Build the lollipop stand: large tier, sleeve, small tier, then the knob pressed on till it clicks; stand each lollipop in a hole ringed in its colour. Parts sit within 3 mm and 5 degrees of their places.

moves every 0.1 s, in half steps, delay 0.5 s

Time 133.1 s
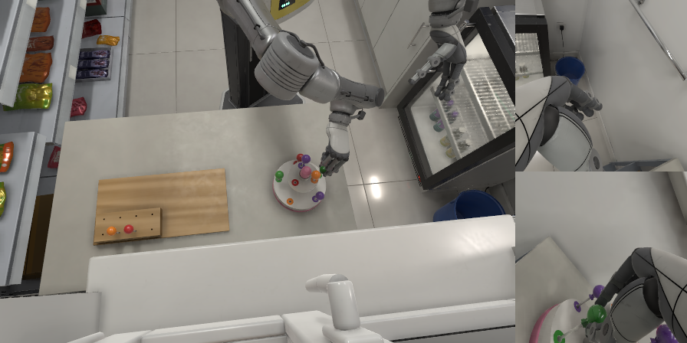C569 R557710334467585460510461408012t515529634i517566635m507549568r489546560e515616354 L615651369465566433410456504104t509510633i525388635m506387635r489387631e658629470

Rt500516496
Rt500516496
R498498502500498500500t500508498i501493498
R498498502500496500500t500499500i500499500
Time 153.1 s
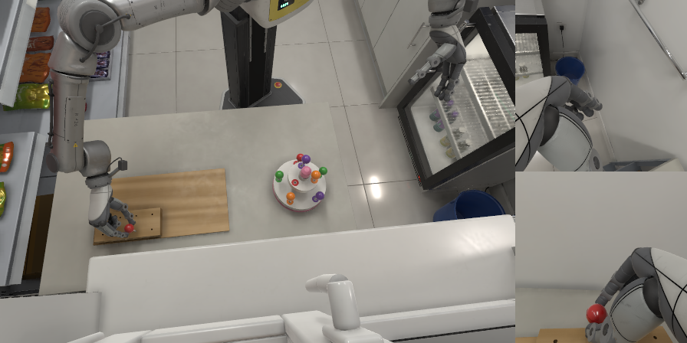C569 R408714288542584465473474407012t515529634i517567635m507547580r489544571e411617382 L615651369465566433410456504104t509510633i525388635m506387635r489387631e658629470

R581468526498488500500t501514497m500500497r500500497
R595474529498488500500t501514497m500500497r500501497
R599474531498486500500t501514496m500500497r500501497e485492529
R600472533496486498500t501514496m500500497r500501497e485498525
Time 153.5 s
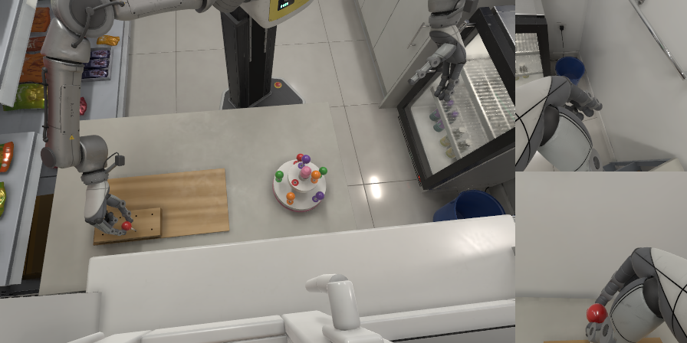C569 R411704288542583465475473407011t515530634i517567635m507547575r489544567e408610389 L615651369465566433410456504104t509510633i525388635m506387635r489387631e658629470

R600472533496486498500t501514496m500500497r500501498e489502517
R598476533498486498500t501514497m499501498
R596478533498488498500t500514497r499502499
R589482531498488500500t500514497m500501499
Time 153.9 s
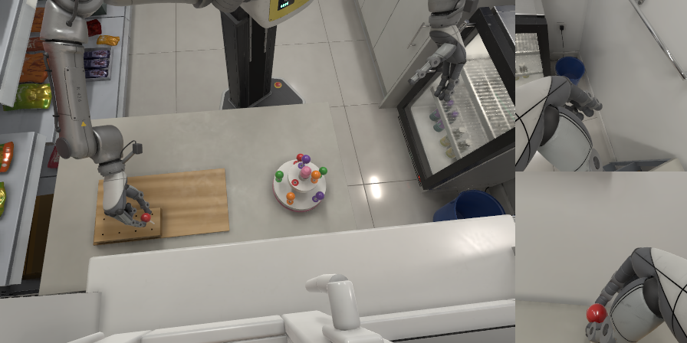C569 R430698294545583467483472405011t515530634i517567635m507547571r489545563e404606397 L615651369465566433410456504104t509510633i525388635m506387635r489387631e658629470

R581484528498488500500t501514496
R581484528498488498500t500514496e498520492
R591482529496490498500t500514496e517484473
R595486531496490500500t500514496e532466458
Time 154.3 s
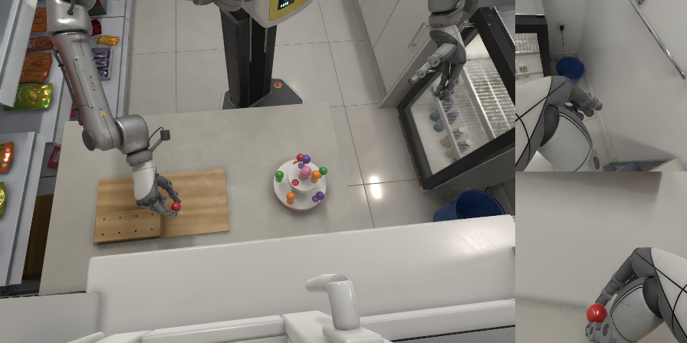C569 R452693300548582470492470405011t515530634i517567635m507548568r489546561e401608402 L615651369465566433410456504104t509510633i525388635m506387635r489387631e658629470

R599488531498488498500t500514496e534472454
R591488531498490498500t500514496e530484457
R567490523498492498500t500514496e526488465
R543492516498494498500t500514496e523488473
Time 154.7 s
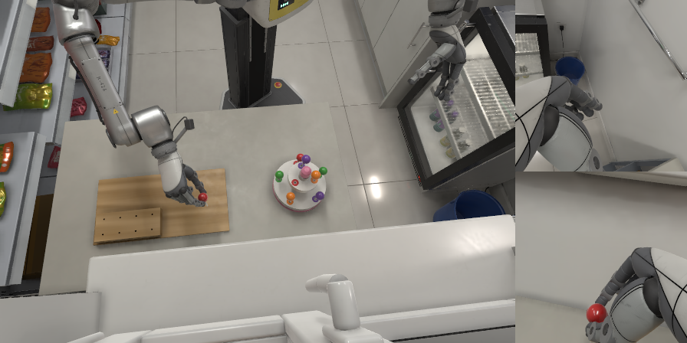C569 R470689306551582473500468405011t515530634i517567635m507548568r488547560e400611402 L614651369465566433410456504104t509510633i525388635m506387635r489387631e658629470

R535494514498496498500t500514496e523488475
R535494514498496498500t500514496e525488475
R537494514498496500500t500514496e523490477
R537494514498496500500t500514496e523492477
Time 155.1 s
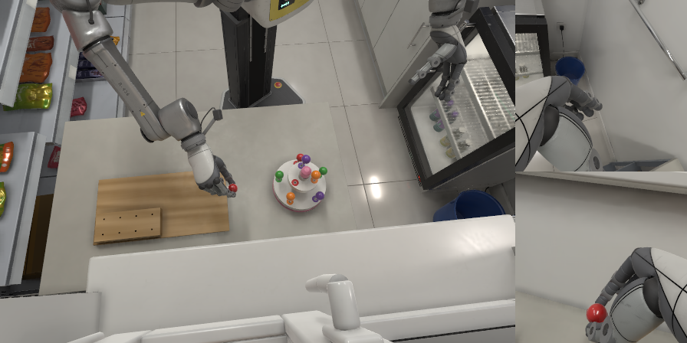C569 R488687311553581476507467406011t515530634i517567635m507548568r488547560e406605394 L615651369465566433410456504104t509510633i525388635m506387635r489387631e658629470

R537494514498494500500t500514496e525490477
R537494514500494498500t500514496e527490477
R539494516500494498500t500514497e527494479
R539494516t500514497e525496479
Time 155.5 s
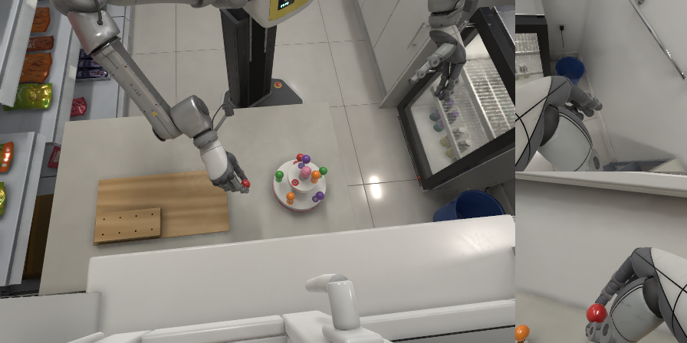C569 R496686314554581477510466406011t515530634i517567635m507548568r488547560e411602389 L615651369465566433410456504104t509510633i525388635m506387635r489387631e658629470

R551492519498494500500t500514496e537492474
R569488524496490500500t500514496e564474467
R583490528498488498500t500514496e600456461
R589490531498488498500t500514496e612452464
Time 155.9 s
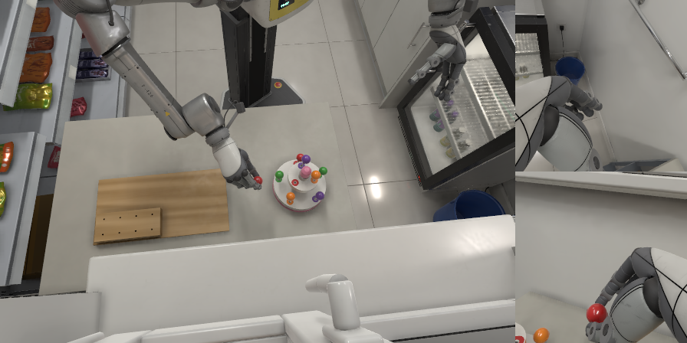C569 R505685316555580478513466407011t515530634i517567635m507548568r488547560e417598385 L615651369465566433410456504104t509510633i525388635m506387635r489387631e658629470

R577496528498490500500t500514496e592472471
R547508518498492500500t500514496e557496477
R519514511t500514496
R504508506500498498500t500514496
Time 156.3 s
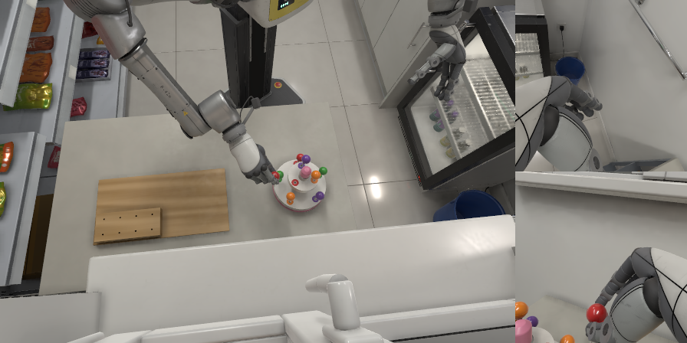C569 R519684320557580481519464408011t515530634i517567635m507548568r488547560e432592379 L614651369465566433410456504104t509510633i525388635m506387635r489387631e658629470

R500500504t500514496
Rt500514496
Rt500514496
R502500502500500502500t500514496
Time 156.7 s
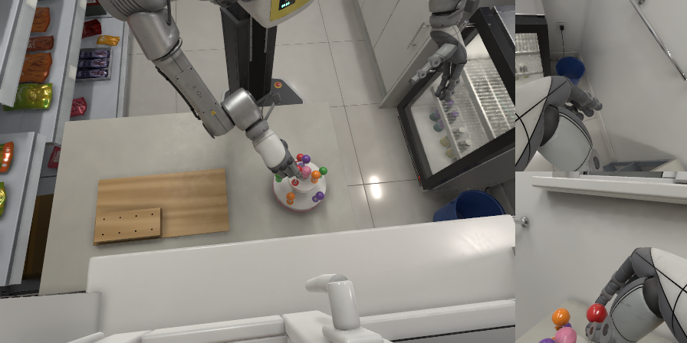C569 R531686324558580483524463410011t515530634i517567635m507548568r488547560e446588374 L615651369465566433410456504104t509510633i525388635m506387635r489387631e658629470

R502506496506500504500t500514496
R500512496508500506500t500514496
R500516498t500514496
R500516502t500514496
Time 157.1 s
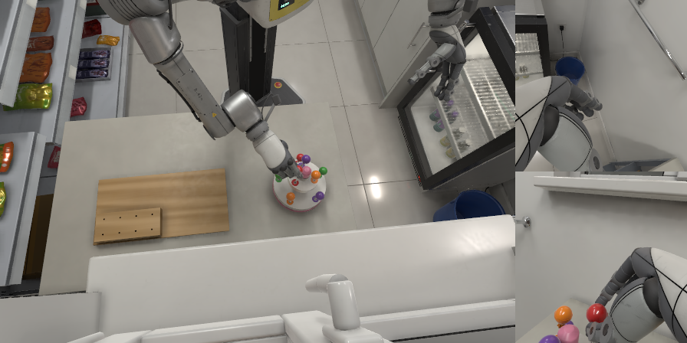C569 R531686324559579484524463410011t515530634i517567635m507548568r488547560e446589373 L615651369465566433410456504104t509510633i525388635m506387635r489387631e658629470

R500514504t500514496
R500512502500500500500t500514496
R500512502t500514496
R500508502t500514496
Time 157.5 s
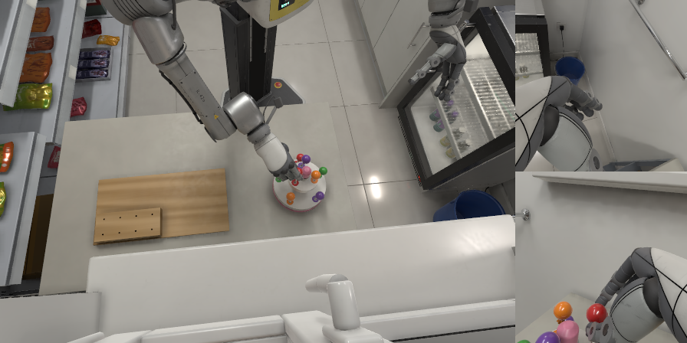C569 R531689323556582487525468409011t515530634i517567635m507548568r488547560e448589372 L615651369465566433410456504104t509510633i525388635m506387635r489387631e658629470

R500504504t499514497
R502500504t499514497
Rt499514496
R500498502t499514496
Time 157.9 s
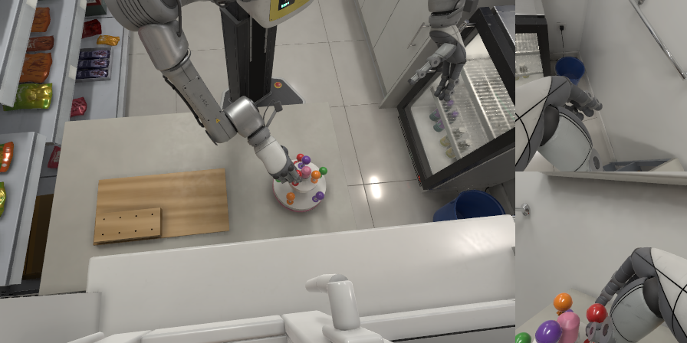C569 R532693323556582487526468409011t515530634i517567635m507548568r488547560e450591370 L615651369465566433410456504104t509510633i525388635m506387635r489387631e658629470

Rt499514496
Rt499514496
Rt499508498i501492498
R500496504500496500500t500501500i500499500
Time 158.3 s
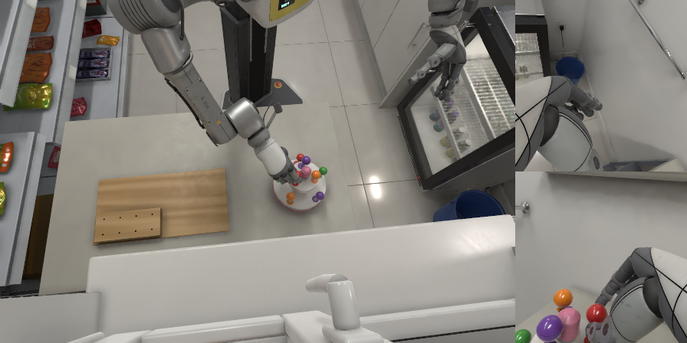C569 R532694323556582487526468409011t515530634i517567635m507548568r488547560e451591370 L615651369465566433410456504104t509510633i525388635m506387635r489387631e658629470

R500496504500494500500t500499500i500501500
R498498502
hold
Rt500499500i500501500
Rt499496500i500504500
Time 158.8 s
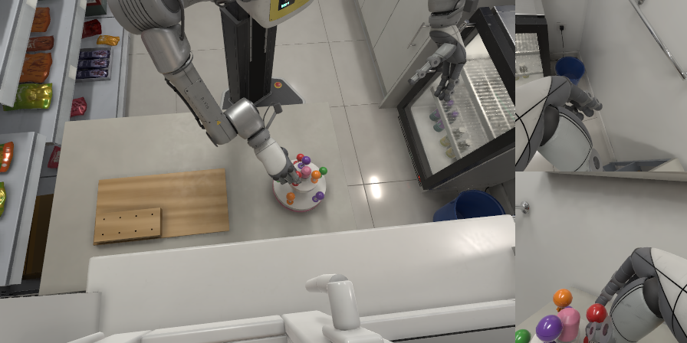C569 R532694323556582487526468409012t515530634i517567635m507548568r488547560e450592370 L615651369465566433410456504104t509510633i525388635m506387635r489387631e658629470

Rt499492500i500510500m500500502r500498504
Rt499494500m500498508r501497507
Rt500498500i500505500m499499509r501497507
Rt500501500m499499508r500499506
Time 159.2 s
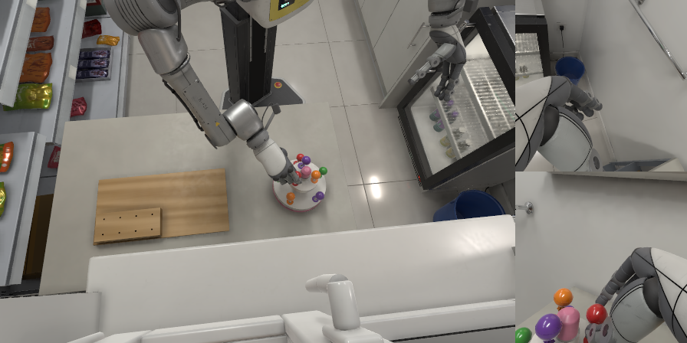C569 R531694323556582488528468409014t515528634i516569635m507548568r488547560e449592370 L615651369465566433410456504104t509510633i525388635m506387635r489387631e658629470

R498490504t500499500i500502500m500500505r500500504
R490476505t499495500i500506500r500500503
R478462509t499492500i500509500
R461456512t499493500i500508500
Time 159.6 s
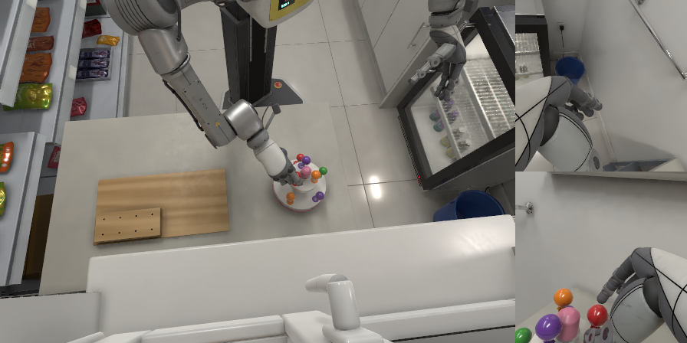C569 R531694323556582488528468409025t514521634i516578635m507547573r489544565e449592370 L615651369465566433410456504104t509510633i525388635m506387635r489387631e658629470

R441462511e434490539
R422478506e444488539
R408492499t500499500e442496539
R400500497e446500539
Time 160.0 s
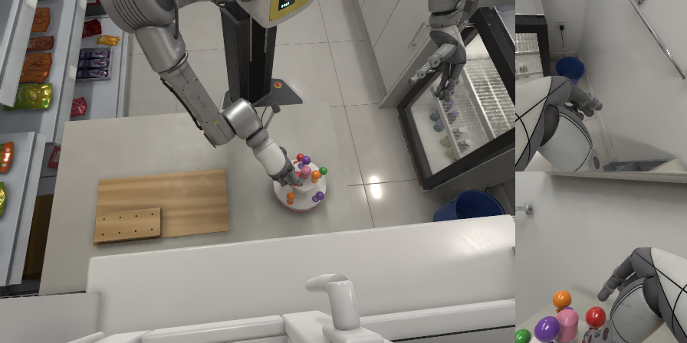C569 R530691323556582488528468409029t513519634i516583635m507547579r489544571e444590373 L615651369465566433410456504104t509510633i525388635m506387635r489387631e658629470

R398502497e460494536
R398502497
R400502497
R400502495
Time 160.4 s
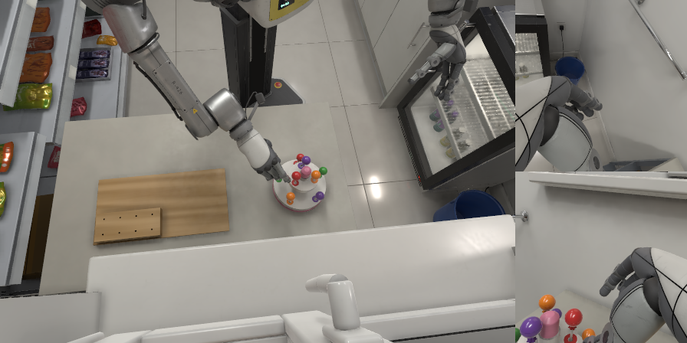C569 R515684324557582488528468410038t513514634i516589635m507547580r489544571e430588383 L614651369465566433410456504104t509510633i525388635m506387635r489387631e658629470

R402502495
R408502497
R424506498
R454514500
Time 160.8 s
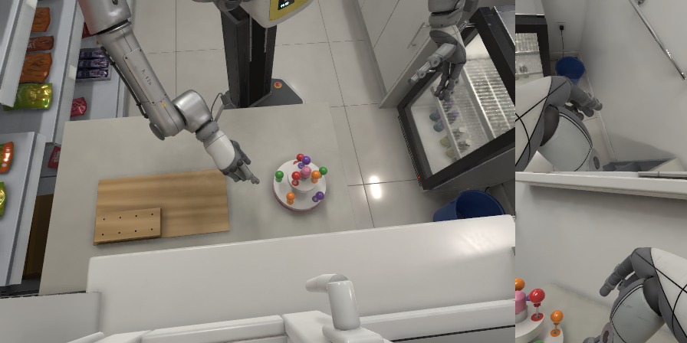C569 R494685323557581488528467410039t512513634i516589635m507547580r489544571e425584389 L615651369465566433410456504104t509510633i525388635m506387635r489387631e658629470

R478518501
R492510502
hold
hold
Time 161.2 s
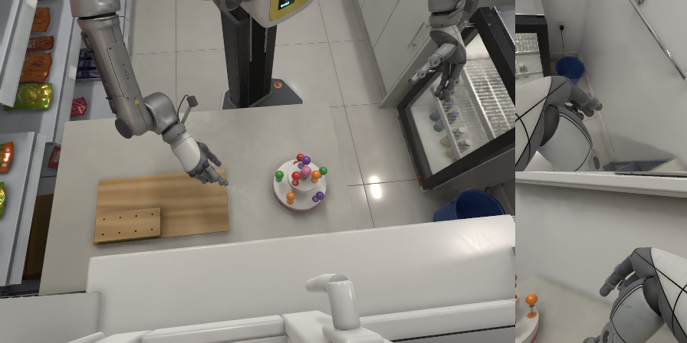C569 R473686322557582488528468410039t512513634i516589635m507547580r489544571e426582391 L615651369465566433410456504104t509510633i525388635m506387635r489387631e658629470

hold
Li499500500m500504500
Li497500500m499525496r499517501
Li494500500m499554477r499546491
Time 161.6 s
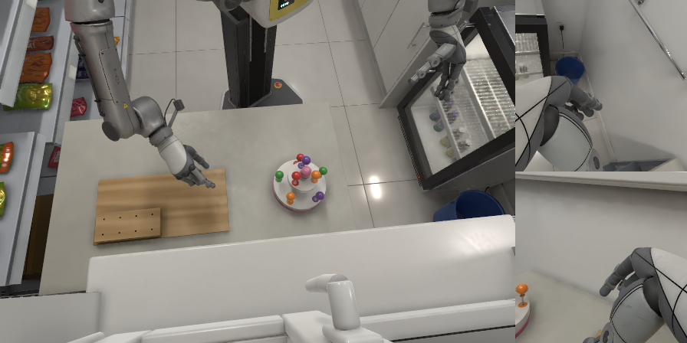C569 R469689322556582488528468409039t512513634i516589635m507547580r489544571e425584390 L615651369465566433410456504104t509510633i525388635m506387635r489387631e658629470

Li493500500m500555458r500565460
Lm501533455r501547443
Lm501512473r502519454
hold
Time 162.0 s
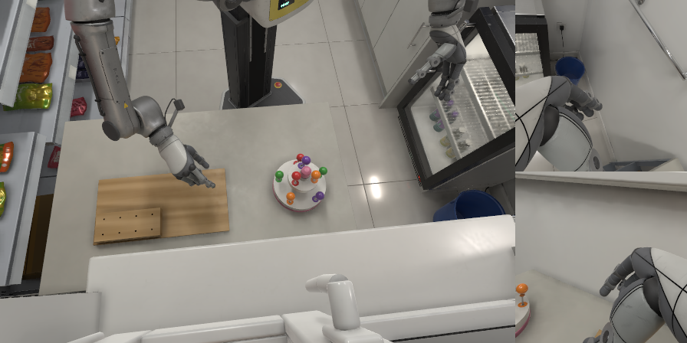C569 R469689322556582488528468409039t512513634i516589635m507547580r489544571e425584390 L615651369465566433410456504104t509510633i524387635m506391635r489388631e658629470

Lm500501494r500500494
Lt500497501i499501501r500500498
L492490500t501494501i499505501
L480482495500498498500t502491501i500508501
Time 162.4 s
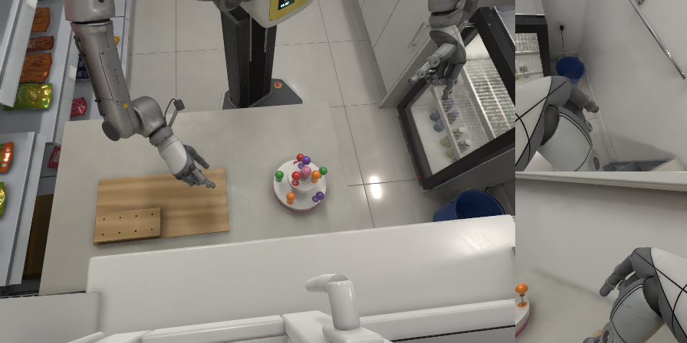C569 R469689322556582488528468409039t512513634i516589635m507547580r489544571e425584390 L615651369465566433410456504074t509510633i517389635m506451589r488456583e658629470

L459496486498498496500t502490500i500509500
L437520477498498494500t501491500i500510500
L423534470498496494500t502491500i500510500
L418540468498496494500t502491500i500510500
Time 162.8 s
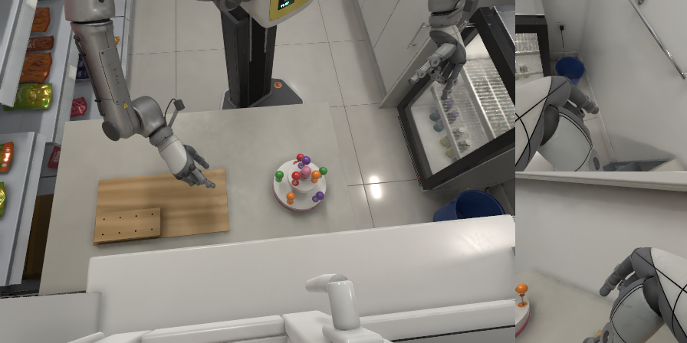C569 R469689322556582488528468409039t512513634i516589635m507547580r489544571e425584390 L615651369465566433410456504071t509509634i516390635m506453581r489457571e657629469

L414540468498498494500t502490500i500510500
L415538470498498494500t501491500i500504500
L415540470498496496500t500498500i500504500
L414540468498496496500t500498500
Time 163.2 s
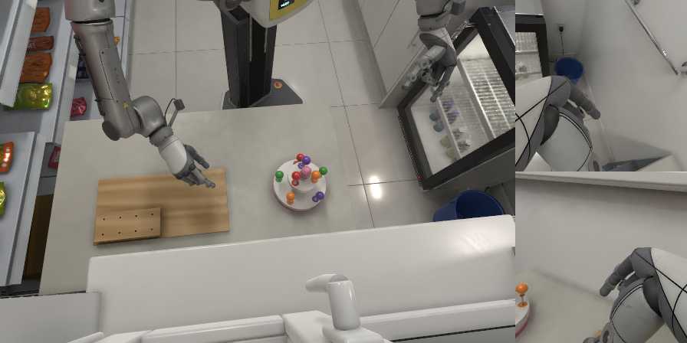C569 R469689322556582488528468409039t512513634i516589635m507547580r489544571e425584390 L604652364468566432409459503052t511496634i516403636m506453580r489457571e650628459

L414538468498498494500
L416538468498498494500
L416540468498496494500i500504500e411500445
L416540468498496494500t500493499i501510499m500500498r500500498e404494449
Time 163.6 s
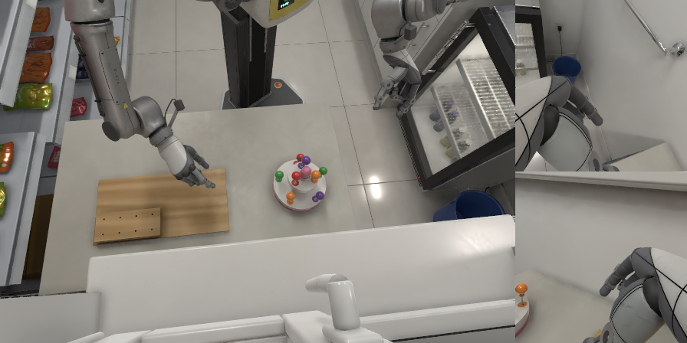C569 R469689322556582488528468409039t512513634i516589635m507547580r489544571e425584390 L585662356473567431407463501036t513485634i516413636m506453580r489457571e637630444

L414538468498498494500t500500499i500499500m500501500r500500501
L415538470500498494500t500501500i500497500m500500501r500500501
L421536472500498496500i499495500m500500501r500500501e402504467
L429534474498498496500e407488477
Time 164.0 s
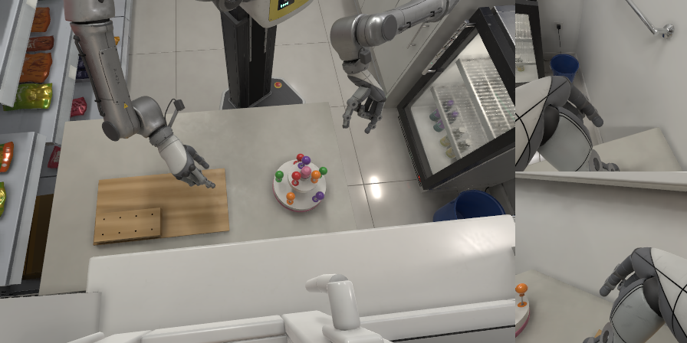C569 R469689322556582488528468409039t512513634i516589635m507547580r489544571e425584390 L566671348477568430406467499034t513484634i516415636m506453580r489457571e619631431

L451530483498498496500e427494484
L476528493
L494518500
L502504502
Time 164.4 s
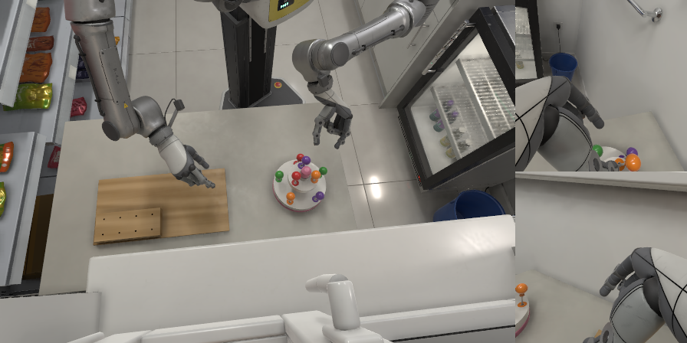C569 R469689322556582488528468409039t512513634i516589635m507547580r489544571e425584390 L548680340482569429404472497032t513483634i517417636m506453580r489457572e598632423

hold
hold
hold
hold
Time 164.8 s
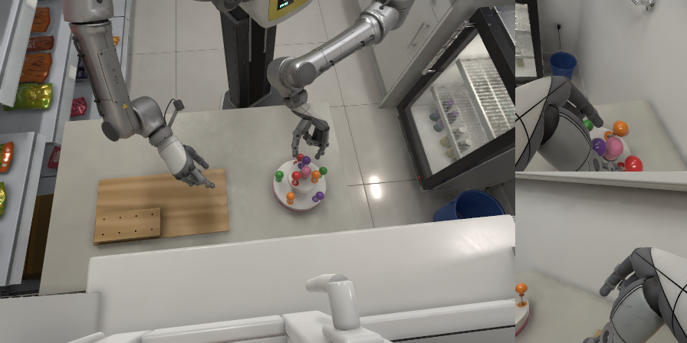C569 R468689322556582488528468409039t512513634i516589635m507547580r489544571e425584390 L538687337485569429403474495033t513483634i516416635m506453580r489457572e588632421

hold
L502496506
hold
hold
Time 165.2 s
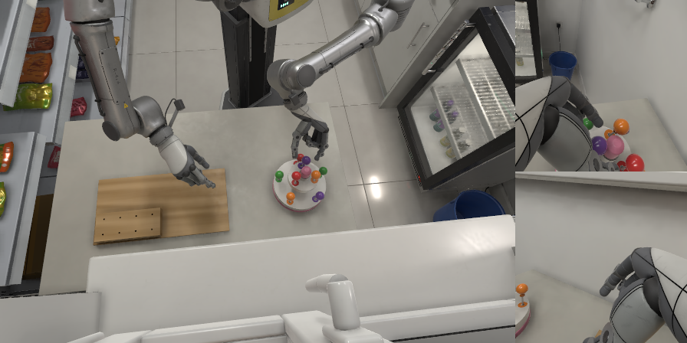C569 R469689322556582488528468409039t512513634i516589635m507547580r489544571e425584390 L539687337485568429404474496033t513483634i516416635m506453580r489457571e588632421

hold
L500514502t500496500i500503500e486502495
L500530502t501494500i500506500
L498528502
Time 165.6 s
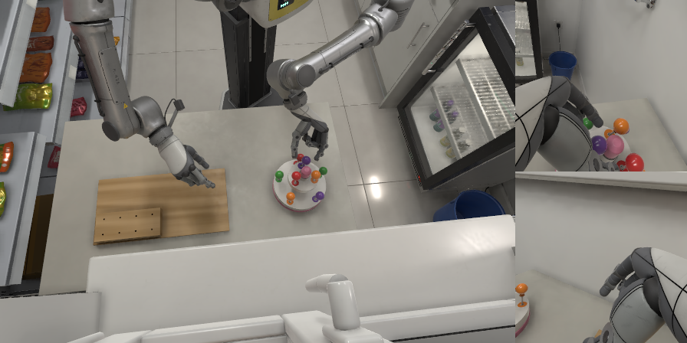C569 R469689322556582488528468409039t512513634i516589635m507547580r489544571e425584390 L539687337485568429404474496033t513483634i516416635m506453580r489457571e588632421

L498522504t501496500i500505500e494524498
L500512504t500497500i500505500e496524500
Lt500497500i500505500e496512500
Lt501496500
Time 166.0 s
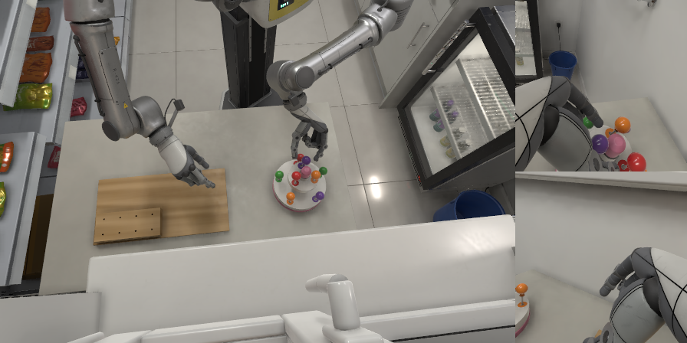C569 R469689322556582488528468409039t512513634i516589635m507547580r489544571e425584390 L539691337485568429404474496028t514480634i516418635m507453580r489457571e587632421

Li500504499
Lt501487497i502513497m500500497r500500497
Lt500499500i499500500m500499500r500500499
Lt500495499i500504499m500500499
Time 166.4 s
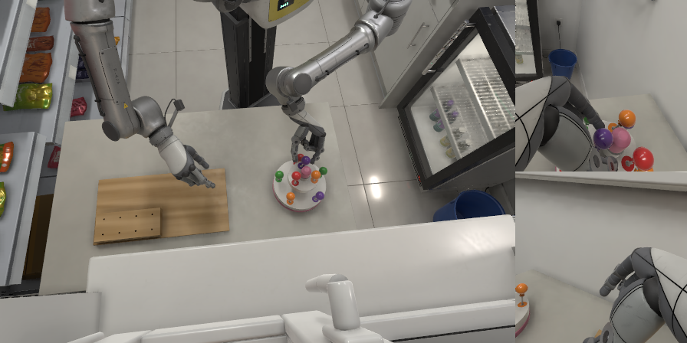C569 R469689322556582488528468409039t512513634i516589635m507547580r489544571e425584390 L538694337485568429404474496021t514476634i516424635m507453580r489457571e587636421

Lt499503501i499495501m500500502r500500502
Lt499504501
hold
Lt500501500i500499500
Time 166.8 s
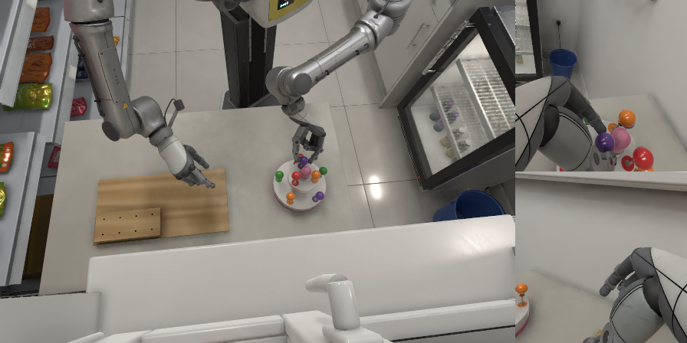C569 R469689322556582488528468409039t512513634i516589635m507547580r489544571e425584390 L538694337485568429404474496012t515470633i517430635m507453578r489457570e587636421

Lt500501500i500499500
L500498504498496500500t500504500i500496500
L500498504498494500500
L500498504500496500500
